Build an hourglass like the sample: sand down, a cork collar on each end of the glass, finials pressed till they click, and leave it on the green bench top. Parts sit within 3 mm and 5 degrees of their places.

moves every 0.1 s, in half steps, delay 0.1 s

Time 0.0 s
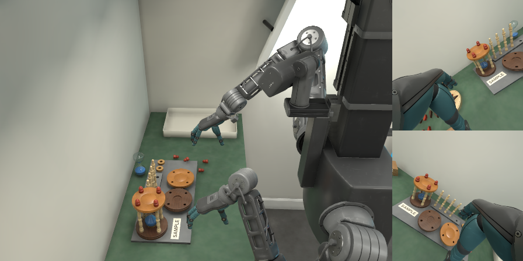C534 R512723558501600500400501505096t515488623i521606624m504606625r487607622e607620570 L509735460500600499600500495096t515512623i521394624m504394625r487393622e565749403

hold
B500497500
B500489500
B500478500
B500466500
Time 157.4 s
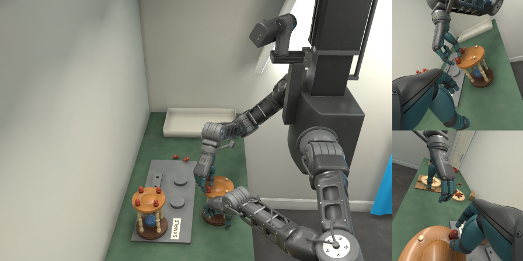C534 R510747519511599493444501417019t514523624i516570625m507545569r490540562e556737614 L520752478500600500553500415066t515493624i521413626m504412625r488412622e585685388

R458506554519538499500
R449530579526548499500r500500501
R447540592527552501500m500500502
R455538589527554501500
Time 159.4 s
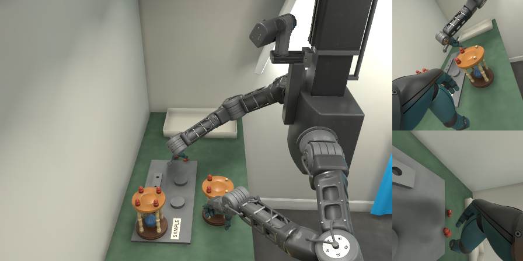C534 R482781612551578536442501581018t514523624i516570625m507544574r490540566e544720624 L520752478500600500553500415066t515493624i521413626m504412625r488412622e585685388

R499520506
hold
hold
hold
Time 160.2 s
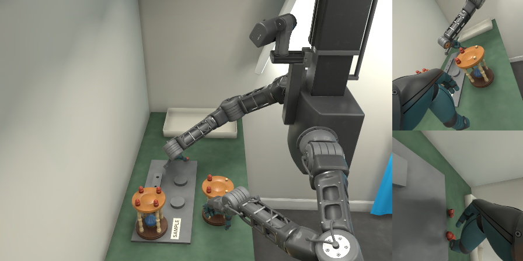C534 R482786614553576537443500582018t514523624i516570625m507544574r490540566e543720622 L520752478500600500553500415066t515493624i521413626m504412625r488412622e585685388

R501510503504498493500
R501510503506498494500
R499510502505498496500
R501510503503498495500
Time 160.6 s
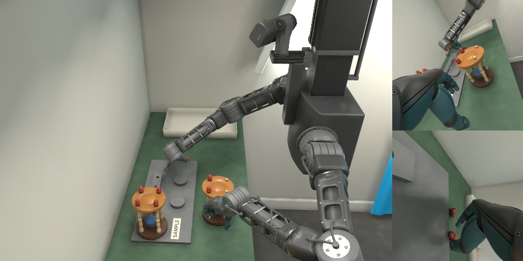C534 R482788614556573540442499582018t514523624i516570625m507544574r490540566e542721620 L520752478500600500553500415066t515493624i521413626m504412625r488412622e585685388

R503510504502498497500
R505508503
R507508504
R506506506
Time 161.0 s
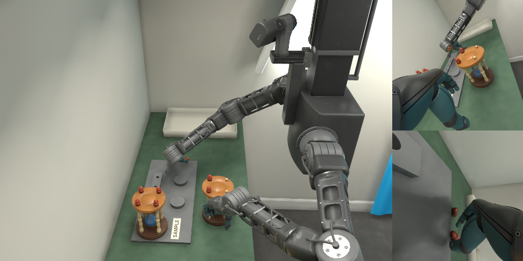C534 R483790615557571542441500581018t514523624i516570625m507544574r490540566e543721619 L520752478500600500553500415066t515493624i521413626m504412625r488412622e585685388

R506506506
R507506504
R507506504
R507506504
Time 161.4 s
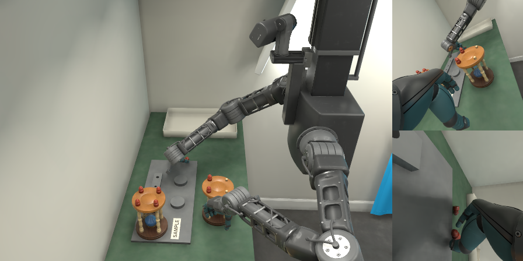C534 R484791616557571541442500581018t514523624i516570625m507544574r490540566e543722620 L520752478500600500553500415066t515493624i521413626m504412625r488412622e585685388

R507506504
R505506503
R500500500
Rt502500501
hold
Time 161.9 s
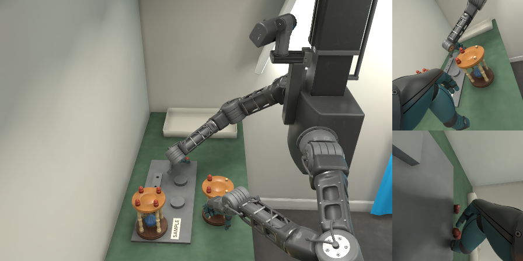C534 R485792617557571541442500581018t514523624i516570625m507544574r490540566e544722621 L520752478500600500553500415066t515493624i521413626m504412625r488412622e585685388

hold
Rt502500500
hold
Rt502505500i499497500
R500500500t501506500i499496500
Ri500496500
Rt501506500i500495500
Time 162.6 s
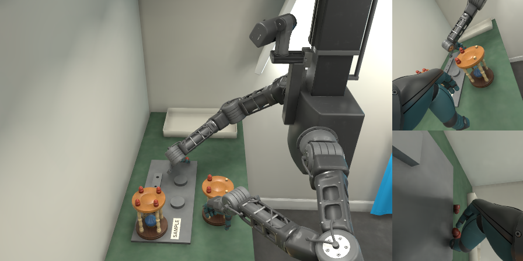C534 R485791616557571541441500581013t514527625i515568625m507544574r490540566e544722621 L520752478500600500553500415066t515493624i521413626m504412625r488412622e585685388

Rt501505500i500495500
Rt501505500i500495500
Rt501506500i501495500
Rt501505499i501496499
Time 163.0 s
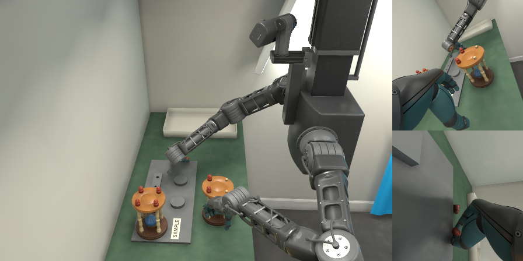C534 R485791617557571541442500581007t514531625i515563626m507544574r490540566e544722621 L520752478500600500553500415066t515493624i521413626m504412625r488412622e585685388

Rt503517494i503484494m500500498r500500498
Rt503524490i504476490m500500497r500500497
Rt502518494i502483494
Rt502515495i502486495m500500497r500500497
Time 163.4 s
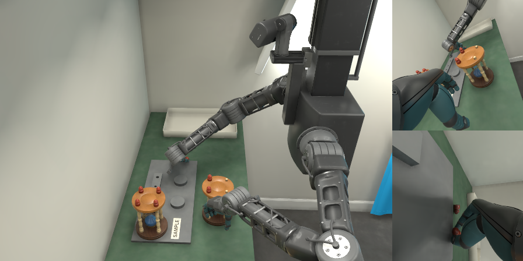C534 R485791617557571541442500581004t514533624i516561625m507544573r490540564e544722621 L520752478500600500553500415066t515493624i521413626m504412625r488412622e585685388

Rm500500497r500500497
Rm500500497
Rm500500497r500501497
R500498500
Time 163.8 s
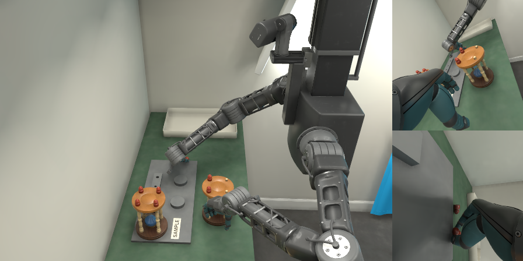C534 R485791617557571541442500581005t514533624i516562625m507544569r490540560e544722621 L520752478500600500553500415066t515493624i521413626m504412625r488412622e585685388

R501480498m500500497r500501497
R502456492
R510440469485492506500m500500497r500501498e502470545
R524436440469484510500t502516495i502485495m500500497e514468565
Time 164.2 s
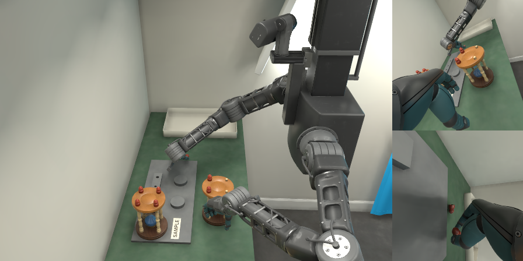C534 R486783613555574540439502580005t514533624i516562625m507544566r490542557e545719626 L520752478500600500553500415066t515493624i521413626m504412625r488412622e585685388

R536436419458478513500t503520493i503481493r500501499e528482564
R542436404452474517500t503523491i504478491m500501498r500501499e534494553
R543434398451474518500t504526489i505475489e534498542
R541436397451476518500t504529487i505472487e530502533
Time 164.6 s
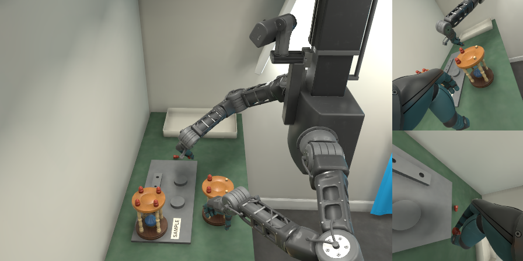C534 R493771596540588524427516566005t515533624i515561625m507545563r490543556e549717636 L520752478500600500553500415066t515493624i521413626m504412625r488412622e585685388

R541436397449474517500t504531485i506470485e528504527
R540436399449474517500e527504522
R540438399449474517500i505469485e525506516
R540440399449474517500e524510514
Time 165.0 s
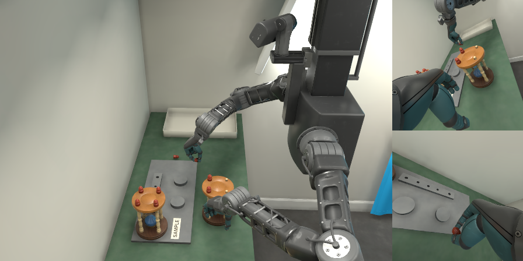C534 R501758572525597495413525542004t514534624i516562625m507545562r490543555e556717642 L520752478500600500553500415066t515493624i521413626m504412625r488412622e585685388

R540440399449474517500e522512510
R539440401449474517500
R539448405448474519500
R542458409448474519500
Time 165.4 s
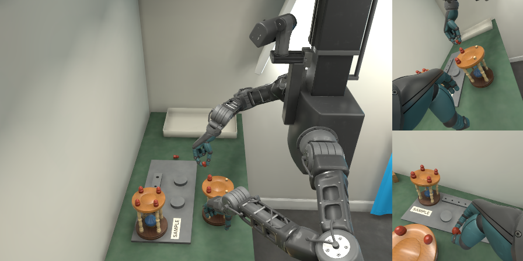C534 R510743547516590459403522511004t514534624i516562625m507545562r490543555e562721644 L520752478500600500553500415066t515493624i521413626m504412625r488412622e585685388

R551476409451474518500
R562492406453474519500
R567512414455476516500
R562526429458480513500
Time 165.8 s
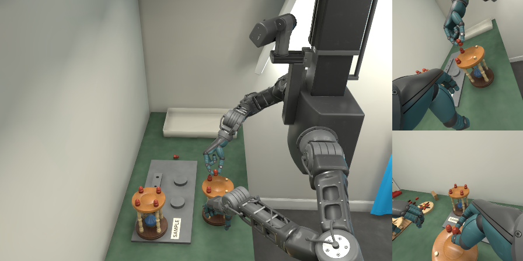C534 R523740526515572433401508487004t514534624i516562625m507545562r490543555e572729643 L520752478500600500553500415066t515493624i521413626m504412625r488412622e585685388

R547536453471486511500t505530486
R525540475484492507500e531512501
R509528489t505525490i504474489e512504502
R501510498t504517494i502482493m500500499
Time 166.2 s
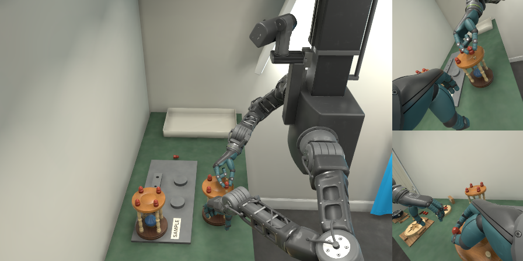C534 R529746519516563424402500479004t515534624i516561625m507545562r490543555e580733643 L520752478500600500553500415066t515493624i521413626m504412625r488412622e585685388

Rt503513496i502486495
hold
Rm500500501
R500504500498500499500
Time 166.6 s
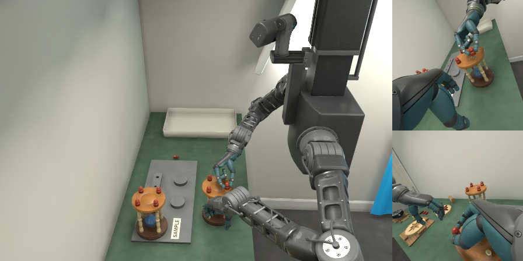C534 R530747518516563424402500479005t516533624i516561625m507545562r490543555e580733643 L520752478500600500553500415066t515493624i521413626m504412625r488412622e585685388

R501508498
R501512498499500502500
R499512497
R498510499t500515495
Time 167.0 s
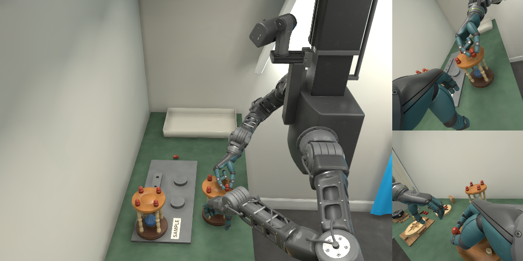C534 R530749518516562423402499479005t516533624i516561625m507545563r490543555e581733643 L520752478500600500553500415066t515493624i521413626m504412625r488412622e585685388

R500510500
R500512500
R500512500
R500510500
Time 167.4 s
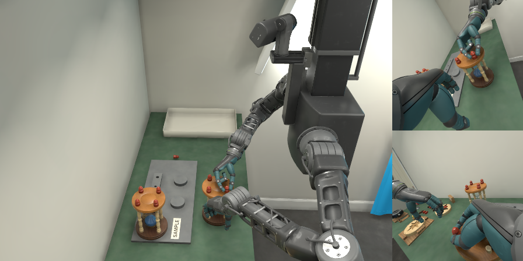C534 R530751518516562423402499479005t515533624i516562625m507545563r490543555e582734643 L520752478500600500553500415066t515493624i521413626m504412625r488412622e585685388

R500510500
R500508500
R500498500t501518494i503482493
R502498501t500519493i503481493
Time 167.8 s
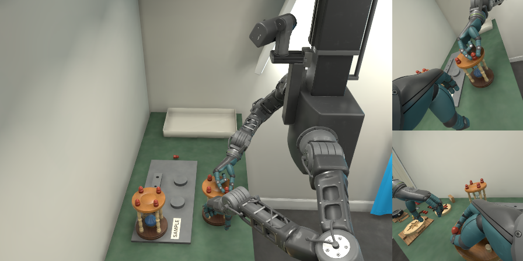C534 R529752518516562423402499479005t516533624i516562625m507545563r490543555e583734643 L520752478500600500553500415066t515493624i521413626m504412625r488412622e585685388

hold
hold
hold
hold
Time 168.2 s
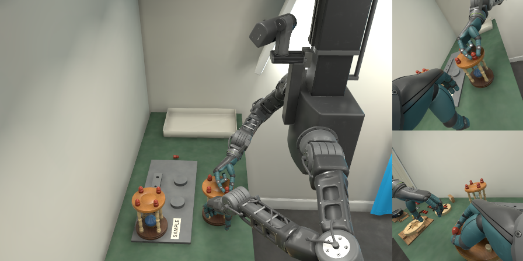C534 R530752518516562423402499479005t515533624i516561625m507545563r490543555e583734643 L520752478500600500553500415066t515493624i521413626m504412625r488412622e585685388

R500500500508500502500t501513496i502487496
R499498497519500504500t500503499i500497499
R498496495527500506500t500498500i500501500
R498496495531500506500t500497500i500503500
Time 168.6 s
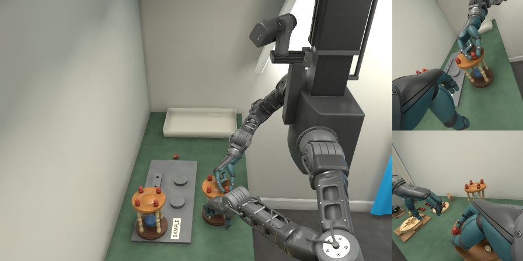C534 R529751518514571431402499479007t516532624i516563625m507545563r490543555e579735640 L520752478500600500553500415066t515493624i521413626m504412625r488412622e585685388

R500496496531500506500
R500494496533500507500
R501494494533500507500t500498500i500499500m500500501r500500501
R499496493533500507500i499500500m500499505r500499505
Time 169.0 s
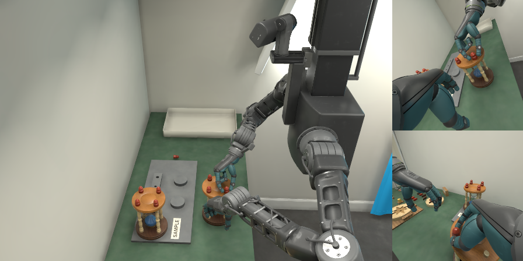C534 R529751518510586451402500479010t515530624i516565625m507545563r490543556e570737632 L520752478500600500553500415066t515493624i521413626m504412625r488412622e585685388

R501498494533500507500m499499506
R500496496533500507500i499501500m499500506r500499505
R500496496531500506500m499500504r500499505e451494452
R501496494529500505500m500501503r500499505
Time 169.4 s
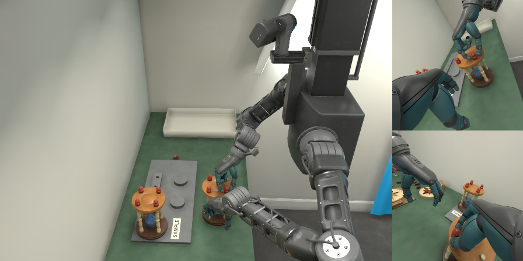C534 R529751517506596473402500479011t515528624i515566625m506544570r490542562e560737621 L520752478500600500553500415066t515493624i521413626m504412625r488412622e585685388

R500498496525500505500m500500502r500499504
R500498496518500505500m500500502
R501498498508500502500m500500502
R500500500503500499500m500500502
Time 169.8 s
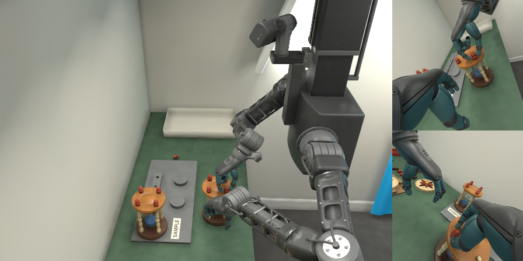C534 R529750517503599486402500479011t515528624i515566625m506544572r490541566e555736614 L520752478500600500553500415066t515493624i521413626m504412625r488412622e585685388

Rm500500502
hold
hold
R499500502
R498500503t499504500i500495500
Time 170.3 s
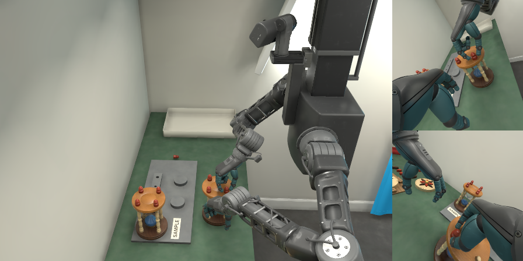C534 R529750517503599486402500479011t515528624i515566625m506544574r490541566e555736614 L520752478500600500553500415066t515493624i521413626m504412625r488412622e585685388

hold
Rt500504500
Rt500499500
Rt501513496i502486495m500500499r500500499
